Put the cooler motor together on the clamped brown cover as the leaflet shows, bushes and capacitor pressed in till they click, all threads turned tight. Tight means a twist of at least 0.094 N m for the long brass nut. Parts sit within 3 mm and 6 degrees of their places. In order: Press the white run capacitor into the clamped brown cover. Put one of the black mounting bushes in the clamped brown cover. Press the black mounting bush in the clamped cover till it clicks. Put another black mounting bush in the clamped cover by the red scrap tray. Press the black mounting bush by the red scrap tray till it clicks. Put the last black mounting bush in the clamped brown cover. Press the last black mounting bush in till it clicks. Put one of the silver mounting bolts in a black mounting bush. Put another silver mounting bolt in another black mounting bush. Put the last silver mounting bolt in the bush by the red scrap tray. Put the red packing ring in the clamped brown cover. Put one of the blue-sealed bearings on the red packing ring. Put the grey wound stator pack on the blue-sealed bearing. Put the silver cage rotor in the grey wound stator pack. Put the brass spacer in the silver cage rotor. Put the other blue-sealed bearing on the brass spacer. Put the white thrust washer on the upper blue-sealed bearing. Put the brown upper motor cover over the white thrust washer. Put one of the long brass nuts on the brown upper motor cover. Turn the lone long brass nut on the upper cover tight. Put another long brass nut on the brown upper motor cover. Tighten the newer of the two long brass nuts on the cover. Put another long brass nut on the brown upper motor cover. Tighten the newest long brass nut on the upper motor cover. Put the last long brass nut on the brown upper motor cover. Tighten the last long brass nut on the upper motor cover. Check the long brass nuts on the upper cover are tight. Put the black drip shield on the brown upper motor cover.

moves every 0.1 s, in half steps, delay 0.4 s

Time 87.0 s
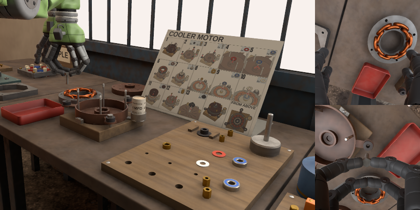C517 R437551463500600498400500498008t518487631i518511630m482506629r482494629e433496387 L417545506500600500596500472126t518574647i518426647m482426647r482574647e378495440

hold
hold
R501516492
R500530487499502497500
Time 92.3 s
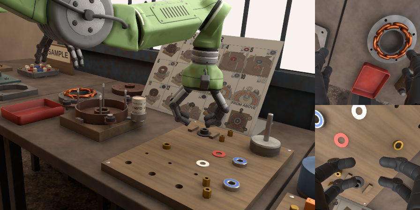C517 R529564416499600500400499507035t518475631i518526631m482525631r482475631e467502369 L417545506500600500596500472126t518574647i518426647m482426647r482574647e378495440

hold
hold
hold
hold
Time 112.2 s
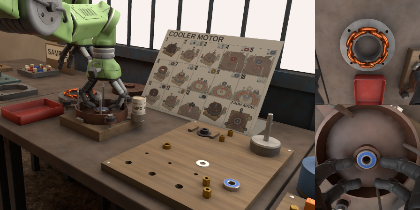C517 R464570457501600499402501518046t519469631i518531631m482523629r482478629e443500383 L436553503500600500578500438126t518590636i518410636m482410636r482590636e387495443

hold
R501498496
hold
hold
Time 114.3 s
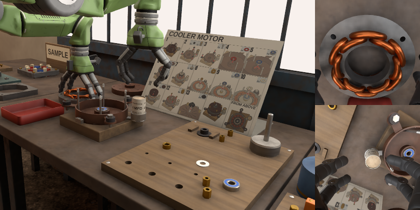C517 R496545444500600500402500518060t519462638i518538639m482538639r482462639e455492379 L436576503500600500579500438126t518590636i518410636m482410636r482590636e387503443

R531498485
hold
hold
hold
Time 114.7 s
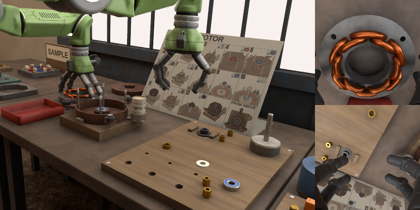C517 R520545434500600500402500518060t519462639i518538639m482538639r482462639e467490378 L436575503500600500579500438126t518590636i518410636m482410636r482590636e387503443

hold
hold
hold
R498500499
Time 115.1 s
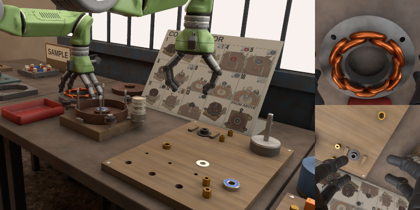C517 R523545433500600500402500518060t519462639i518538639m482538639r482462639e468490378 L436575503500600500579500438126t518590636i518410636m482410636r482590636e387503443

hold
hold
hold
R498498499 Lt500495503i500504503m500504503r500496503
L498500499
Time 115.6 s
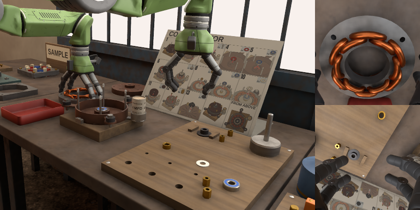C517 R523545433501600500402501518060t519462639i518538639m482538639r482462639e468490378 L436575503500600500579500438126t518590636i518410636m482410636r482590636e387503443

Lt500496503i500504503m500504503r500496503
Lt500498502i500504503m500504503r500496503
Lt500498502i500504503m500504503r500496503
Lt500497502i500504503m500504503r500496503
Lt500496502i500505503m500505503r500495503
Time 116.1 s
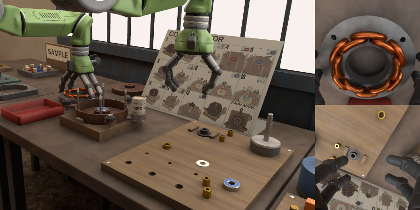C517 R523545433501600500402501518060t519462639i518538639m482538639r482462639e468490378 L436576503500600500579501438126t518586639i518413638m482413638r482587638e387503443

Lt500496502i500505503m500505503r500495503
Lt500497502i500501500m500501500r500499500
Lt500502499i500501501m500501501r500499501
Lt500491503i500520507m500520507r500480507
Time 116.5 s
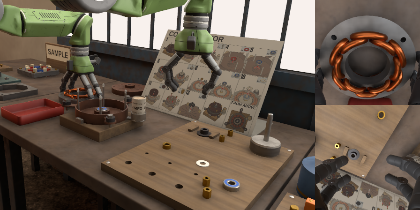C517 R523545433501600500402501518060t519462639i518538639m482538639r482462639e468490378 L436576503500600500579501438126t518582642i518418642m482418642r482582642e387503443

Lt500477507i500541510m500541510r500459510
Lt500466508i500556507m500556507r500443507
hold
hold
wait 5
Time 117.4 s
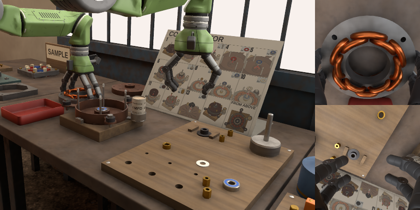C517 R523545433501600500402501518060t519462639i518538639m482538639r482462639e468490378 L436575503500600501579500438126t519578643i518423644m482423644r482578643e387503443

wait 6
Rt500498501i500501501m500502501r500498501
Rt500490505i500510505m500510505r500490505
Rt500477508i500519508m500520508r500480508
Rt500470506i500525507m500525507r500475507
Rt500480503i500521504m500521503r500479503
Ri500516500m500515500r500485500
Rt500494499m500508499r500492499
hold
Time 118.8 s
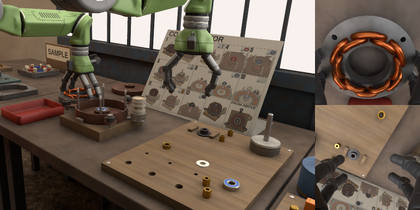C517 R523545433501600500402501518083t519450645i518549644m482549644r482451644e468490378 L436575503500600501579500438126t519578643i518423644m482423644r482578643e387503443

Rt500498499
hold
Rt500507500i500494500m500495500r500505500 L499494497
Rt500512500i500489500m500489500r500511500 L499480497
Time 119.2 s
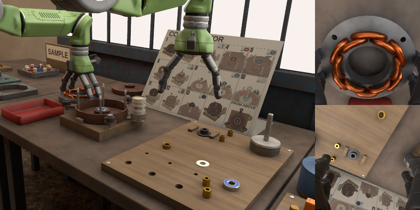C517 R523545433501600500402501518126t519427647i518573647m482573647r482427647e468490378 L436575503500600501579500438126t519578643i518423644m482423644r482578643e387503443

Rt500512500i500488500m500489500r500511500 L499456497
Rt500509500i500489500m500489500r500511500 L502424501
Rt500506500i500489500m500489500r500511500e504506501 L504396501
Rt500504500i500489500m500489500r500511500 L506372496
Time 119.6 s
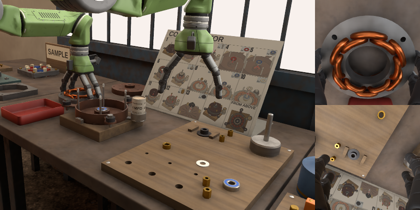C517 R523545433501600500402501518123t519430647i518570647m482570647r482430647e468490378 L436575503500600500579500438126t519578643i518423644m482423644r482578643e387503443

Rt500505500i500489500m500489500r500511500 L517376483
Rt500506500i500489500m500489500r500511500 L532392464
Rt500508500i500489500m500489500r500511500 L541422442
Rt500508500i500488500m500489500r500511500 L552444429
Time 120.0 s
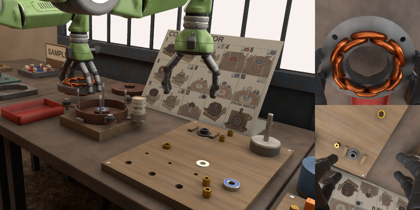C517 R523545434501600500402501518096t519443647i518555647m482555647r482445647e468490378 L435562502499600500579500438126t519578643i518423644m482423644r482578643e386500442

Rt500509500i500488500m500488500r500512500 L558462419
Rt500509500i500488500m500488500r500512500 L559472415
Rt500508500i500488500m500488500r500512500 L555478415
Rt500511500i500487500m500487500r500513500 L555480415
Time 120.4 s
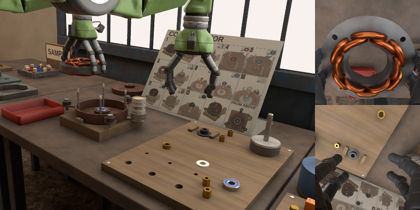C517 R523545433501600500402501518071t519452647i518540647m482540647r482460647e468491378 L443545491499600500579501438126t519578643i518423644m482423644r482578643e388493437

Rt500512500i500494500m500494500r500506500 L555480415499502497500
Rt500512500i500495500m500494500r500506500 L555484415
Rt500509499i500498499m500498499r500502499 L547494427
Rt500507498i500486496m500485496r500514496 L534504444
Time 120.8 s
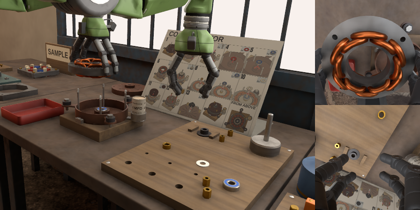C517 R523545433501600500402501518045t519464647i518525647m482526647r482474647e468491378 L455543473499600501579501438126t519578643i518423644m482423644r482578643e392494431

Rt500502500i500499500m500498500r500502500 L519504469
Rt500502500i500498500m500497500r500503500 L505496487
Rt500512497i500487495m500487495r500513495 L498488499
Rt500503501i500503501m500504501r500497501
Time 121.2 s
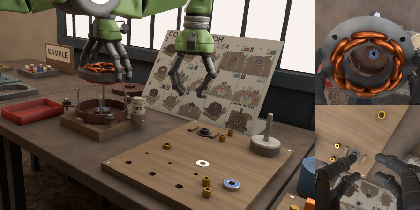C517 R523545433501600500402501518025t519477646i518518646m482518646r482482646e468491378 L466544458499600500578501438126t519578643i518423644m482423644r482578643e396495426

Rt500499501r500493502
Rm500510503r500490503
L499486497
R496496494
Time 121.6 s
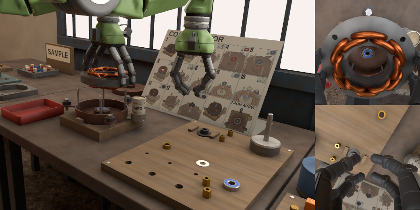C517 R523545433501600500402501518009t519484645i518510644m482509644r482491644e468491378 L467546457500600500578500438126t519578643i518423644m482423644r482578643e396495426

hold
L496486499
R496496499
hold
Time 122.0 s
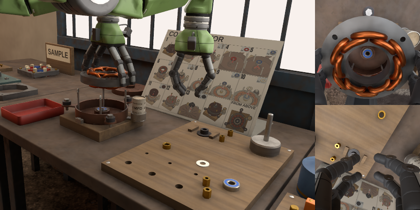C517 R523545433501600500402501518022t519481646i518519647m482519647r482481647e468491378 L467546457500600500578500438126t519578643i518423644m482423644r482578643e396496426

L495488496
L486492485
L480496474503498499500
L481504476
L489506488
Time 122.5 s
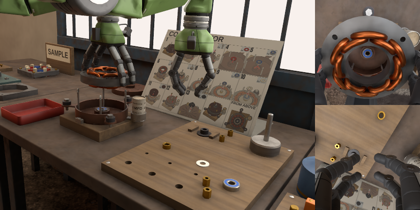C517 R523545433501600500402501518022t519481646i518519647m482519647r482481647e468491378 L466545457500600500578500438126t519578643i518423644m482423644r482578643e396495426

L495500496
hold
hold
hold
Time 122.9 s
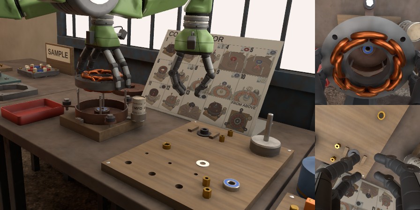C517 R523545433501600500402501518022t519481646i518519647m482519647r482481647e468491378 L463548453500600501579501438126t519578643i518423644m482423644r482578643e393498423

L497488497
L497492497
L497496497
L499498497
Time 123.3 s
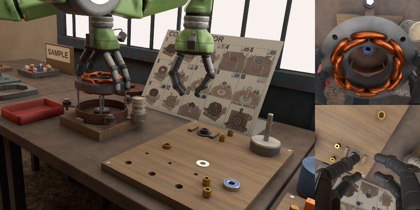C517 R523545433501600500402501518022t519481646i518519647m482519647r482481647e468491378 L463549453500600501579501438126t519578643i518423644m482423644r482578643e392498423

L499498497
L499498497
L498498499
L498498499501500498500
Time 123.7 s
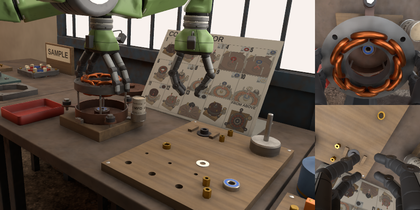C517 R523545433501600500402501518022t519481646i518519647m482519647r482481647e468491378 L463550453500600501579501438126t519578643i518423644m482423644r482578643e392499423

L496498499
L497498497
L496498499
L498498499
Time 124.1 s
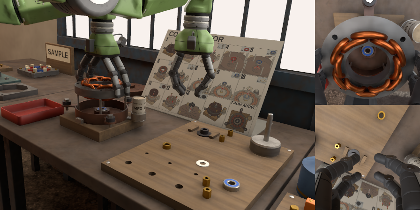C517 R523545433501600500402501518022t519481646i518519647m482519647r482481647e468491378 L464553453500600501579501438126t519578643i518423644m482423644r482578643e392500423

L498498499
L499498497
L497500497
L497500497
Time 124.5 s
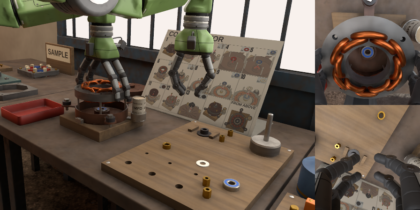C517 R523545433501600500402501518022t519481646i518519647m482519647r482481647e468491378 L463555453500600501579500438126t519578643i518423644m482423644r482578643e392501423

L496498499
L498496499
L498498499
L497498497
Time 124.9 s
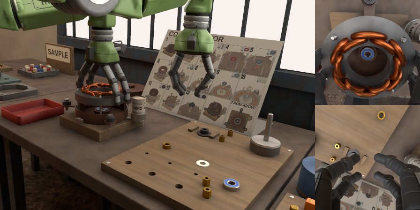C517 R523545433501600500402501518022t519481646i518519647m482519647r482481647e468491378 L463558453500600501579500438126t519578643i518423644m482423644r482578643e391502423

L497498497
L499498497
L498498499
L496498499
